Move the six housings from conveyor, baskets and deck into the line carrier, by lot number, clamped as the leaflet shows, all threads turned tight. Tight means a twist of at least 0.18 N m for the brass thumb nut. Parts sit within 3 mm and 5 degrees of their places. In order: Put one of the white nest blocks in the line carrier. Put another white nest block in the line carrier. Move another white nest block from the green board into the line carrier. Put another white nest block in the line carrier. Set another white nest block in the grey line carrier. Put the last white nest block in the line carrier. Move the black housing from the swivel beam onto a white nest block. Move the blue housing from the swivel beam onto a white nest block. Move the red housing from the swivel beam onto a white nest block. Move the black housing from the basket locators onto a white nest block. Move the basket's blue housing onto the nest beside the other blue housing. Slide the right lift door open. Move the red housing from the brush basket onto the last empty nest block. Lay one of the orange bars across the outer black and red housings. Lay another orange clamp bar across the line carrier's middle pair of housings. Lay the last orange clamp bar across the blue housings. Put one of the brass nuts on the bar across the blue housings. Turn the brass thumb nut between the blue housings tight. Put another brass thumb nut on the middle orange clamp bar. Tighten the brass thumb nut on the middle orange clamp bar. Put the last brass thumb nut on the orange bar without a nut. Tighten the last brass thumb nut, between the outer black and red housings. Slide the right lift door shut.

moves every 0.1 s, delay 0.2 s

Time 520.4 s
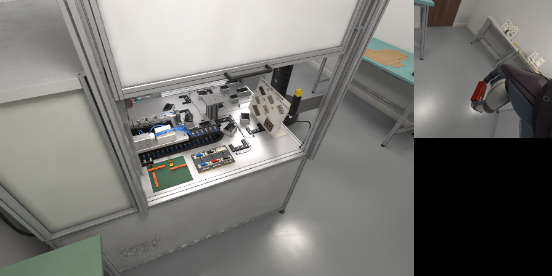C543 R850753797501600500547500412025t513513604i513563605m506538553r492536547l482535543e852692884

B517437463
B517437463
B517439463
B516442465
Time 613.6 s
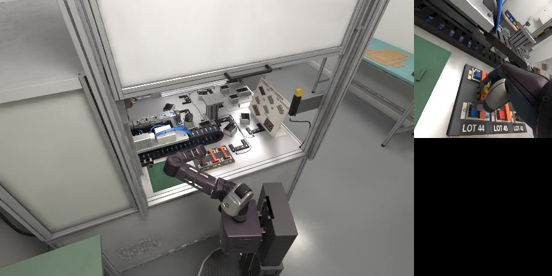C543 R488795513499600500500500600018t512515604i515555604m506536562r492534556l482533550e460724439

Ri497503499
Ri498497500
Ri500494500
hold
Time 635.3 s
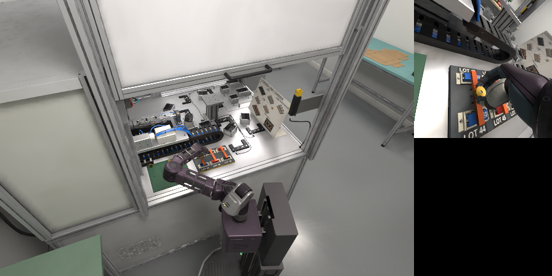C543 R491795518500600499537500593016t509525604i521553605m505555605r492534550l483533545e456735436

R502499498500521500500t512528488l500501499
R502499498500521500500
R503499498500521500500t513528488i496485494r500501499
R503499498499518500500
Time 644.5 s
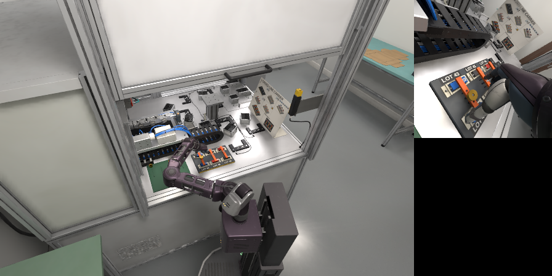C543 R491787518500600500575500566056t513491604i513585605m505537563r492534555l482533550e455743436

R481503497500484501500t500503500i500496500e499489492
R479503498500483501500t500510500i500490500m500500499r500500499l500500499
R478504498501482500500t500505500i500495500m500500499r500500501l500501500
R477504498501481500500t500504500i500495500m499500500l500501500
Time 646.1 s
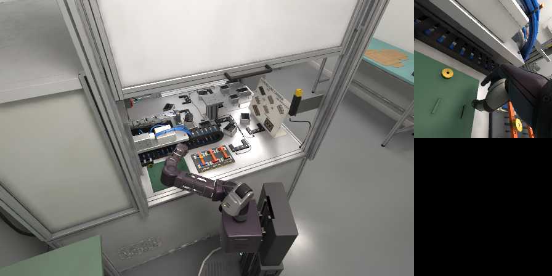C543 R456794516498600499489501599022t513515604i513564606m505536562r492534556l482533550e455731430

R477504498500481501500
R479504497501482501500e502500508
R481503498500484501500
R485502498500487501500
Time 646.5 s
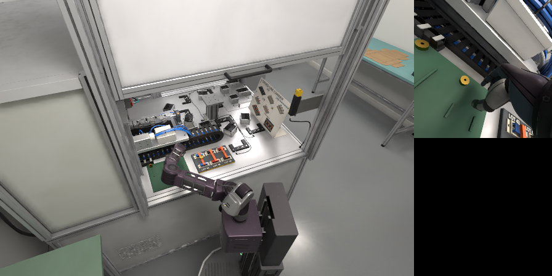C543 R445796515498600498460501592022t513515604i513564606m505536562r492534556l482533550e456732432

R489501499500490501500
R494500499
hold
hold
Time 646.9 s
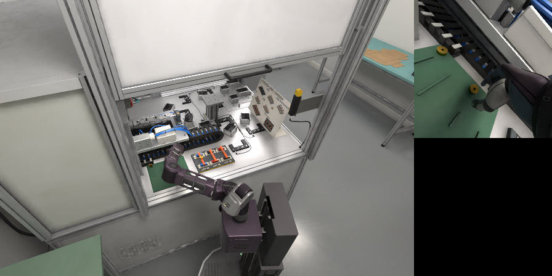C543 R439797515497600498445500583022t513515604i513564606m505536562r492534556l482533550e456732435

hold
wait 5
R498506504500499500500
R495513508
R495518509
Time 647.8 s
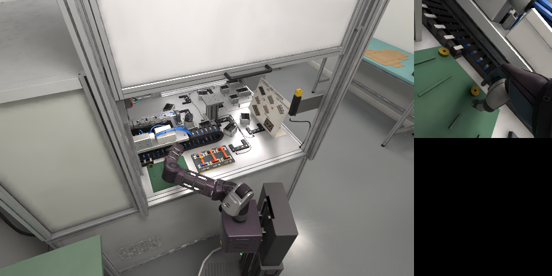C543 R439797515497600498445500583022t513515604i513564606m505536562r492534556l482533550e456732435

R497517505
R499512501
R500507499
R501503499
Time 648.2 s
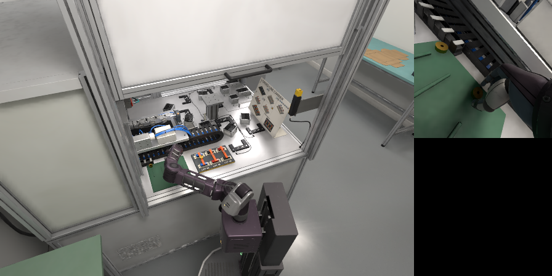C543 R437805518497600498444501583022t513515604i513564606m505536563r492534556l482533550e457738439

hold
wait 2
Rt500505500i500494500
hold
Rt500505500i500494500
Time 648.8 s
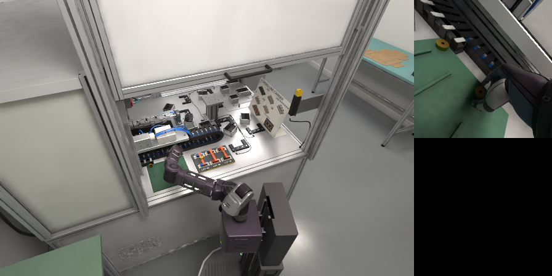C543 R437806518497600498444500583022t513515604i513564606m505536562r492534556l482533550e457739439

Rt500504500i500494500
Rt500504500i500494500
Rt500504500i501493500
Rt500501500i500496499r500500499
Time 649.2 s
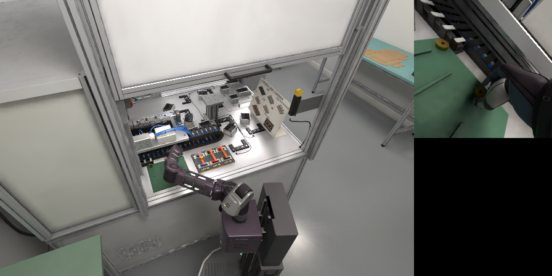C543 R437806518497600498444500583014t513520604i513557606m505536562r492534556l482533550e457739439

Rt500507498i501491497m500500499r500500498l501500499
R501500499t501513496i502486495m500500497r500500497l501500498
Rt501516496i502485495
R502494498t501517495m500500497r500500497l501500498
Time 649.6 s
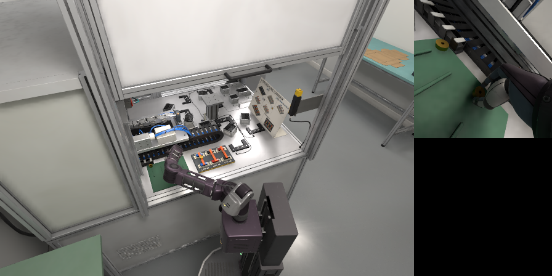C543 R437806518497600498444500583011t513521605i513554605m505537562r492534555l482533550e457739439

R503483496t501516496i502485495m500500497l500500498
R511476495500502500500r500500498
R525474494500506500500m500500497r500500498l500500498e502477492
R540478496500510500500
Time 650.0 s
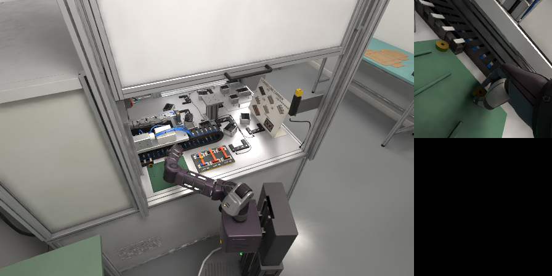C543 R437803518497600498444500583010t513522604i513553605m505537559r492534552l483533548e456737438

R550483501500514500500m500500497r500500498l500501498
R555488506500516500500
R556490508500516500500m500500498r500501498l500501498e506490510
R555490508500516500500e507489512
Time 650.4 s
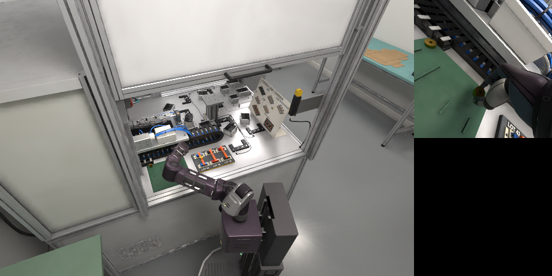C543 R451795517497600498455500589010t513522604i513553605m506537556r492534550l482533546e457729435

R555490507500517500500e508490515
R555490507500517499500m500501499r500501499l500501499e509492517
R556490507500517499500
R555490507500516499500
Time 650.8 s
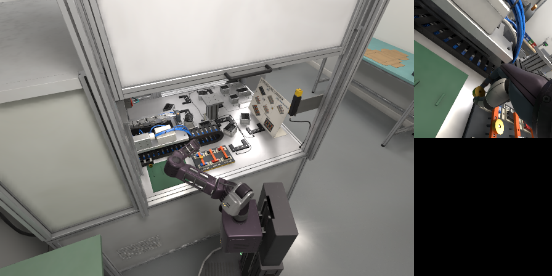C543 R476790520496600499480500598010t513522604i513553605m506537554r492534548l482534544e461724442

R555489507500517500500
R553491507500516500500r499501499
R551493507500515500500
R540500505500512499500
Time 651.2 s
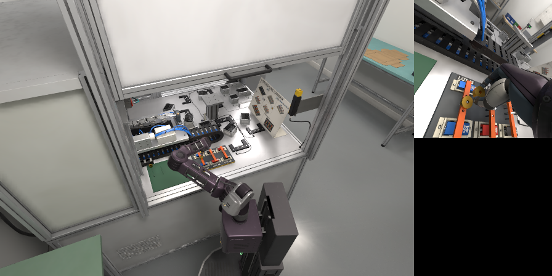C543 R495787523496600500500500600011t513522604i513553605m506538553r492535548l482535543e464722447

R522510502e507505514
R506514500500502500500
R501510499
R500504499
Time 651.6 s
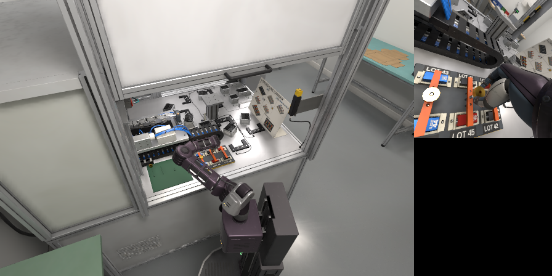C543 R511787526496600500516500599011t513522604i513553605m506538553r491536547l482535543e469723455

hold
R500500499
R500500499
hold
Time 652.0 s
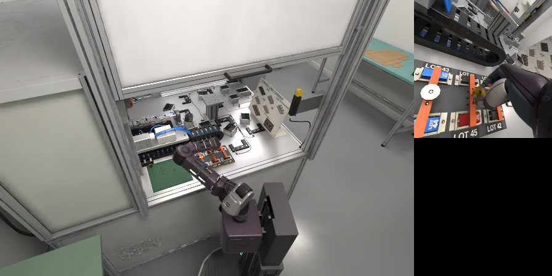C543 R511790526496600500516501599011t513522604i513553605m506538553r491536547l482535543e469724456

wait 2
R500500499
R500501499
R500502500500500499500
R500502500
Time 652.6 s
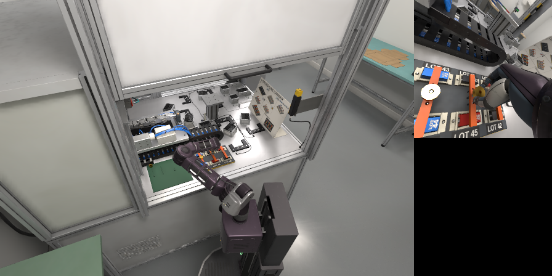C543 R511791526496600500516501599011t513522604i513553605m506538553r491536547l482535543e469724456

R500502499
R500502498
R501502498
R501502499
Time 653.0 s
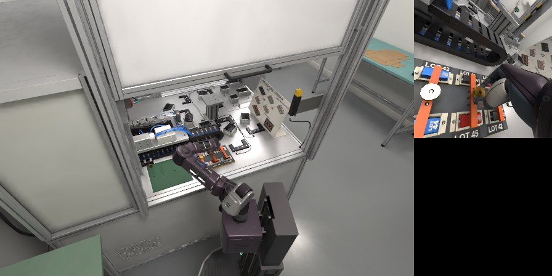C543 R511792526497600500516500599011t513522604i513553605m506538553r491536547l482535543e469725456

R500502499
R500502499
R500502499
R501502499
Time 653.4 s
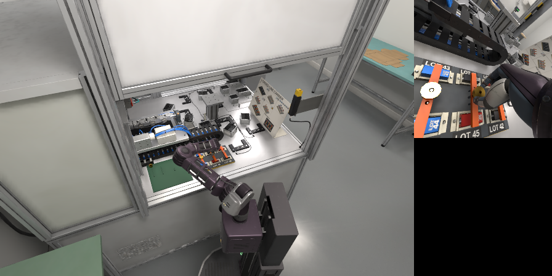C543 R511793526497600500516501599011t513522604i513553605m506538553r491536547l482535543e469726457

R500502499
R500502499
R500502499
R501502499
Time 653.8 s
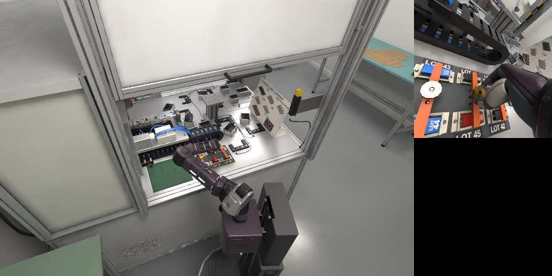C543 R511794526497600500516501599011t513522604i513553605m506538553r491536547l482535543e468727457

hold
hold
R500499499
hold
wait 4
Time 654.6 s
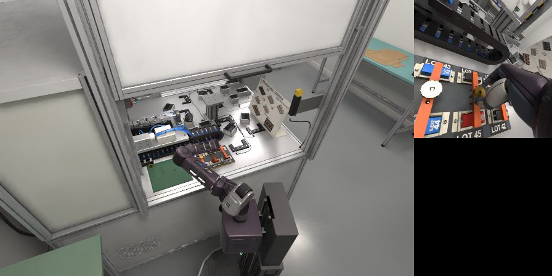C543 R511795526497600500516501599012t513521604i512555606m506538553r491536547l482535543e468727457

R501500499t501512497i502489497
Rt500504499i500496499
Rt500499500i500501500
Rt500497500i500503500
Rt500495500i500505500
Rt500491500i500510500m500498503r500499504l500499503
Rt500494500i500508500m500499506r500499503
Rt500497500m500499506r500498506l500499503
Rt500501500i500501500m500500505r500500503
